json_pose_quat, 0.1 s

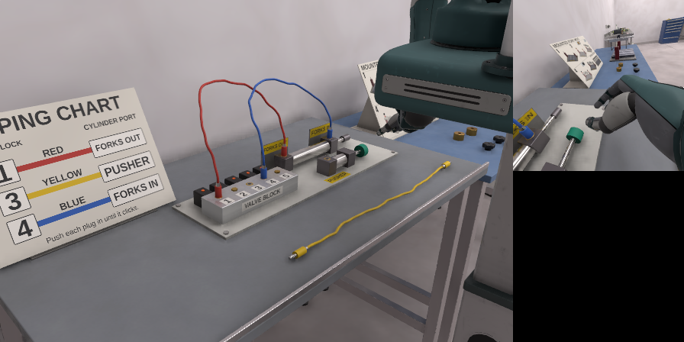R 383 -365 955, 76 -12 -64, -14 -99 2, 13, tips 15 27 124, 15 67 125, 6 44 74. Base. Camera -224 851 1403, 62 -67 -41, -74 -68 1
{"arm": {"position": [0.383, -0.365, 0.955], "rotation": [0.038, 0.904, -0.058, 0.423], "gripper": 0.013, "thumb": [0.015, 0.027, 0.124], "index": [0.015, 0.067, 0.125], "middle": [0.006, 0.044, 0.074]}, "base": [0.000, 0.000, 0.000]}

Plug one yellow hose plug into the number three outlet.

{"arm": {"position": [0.385, -0.333, 0.954], "rotation": [0.027, 0.907, -0.034, 0.418], "gripper": 0.012}}
